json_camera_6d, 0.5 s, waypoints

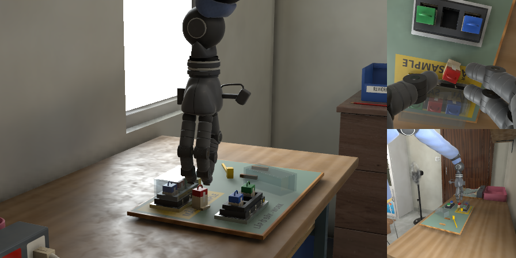R 19 76 1125, 0 98 21, -32 20 -93, 33, tips 0 -28 176, 15 27 178, -15 27 178. Camera 406, 0 -98 -21
{"arm": {"position": [0.019, 0.076, 1.125], "rotation": [0.947, 0.066, -0.314, -0.320, 0.202, -0.925], "gripper": 0.033, "thumb": [0.000, -0.028, 0.176], "index": [0.015, 0.027, 0.178], "middle": [-0.015, 0.027, 0.178]}}

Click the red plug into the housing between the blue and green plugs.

{"arm": {"position": [0.020, 0.106, 1.132], "rotation": [0.947, 0.066, -0.313, -0.320, 0.202, -0.926], "gripper": 0.013, "thumb": [0.000, -0.020, 0.174], "index": [0.015, 0.020, 0.176], "middle": [-0.015, 0.020, 0.176]}}
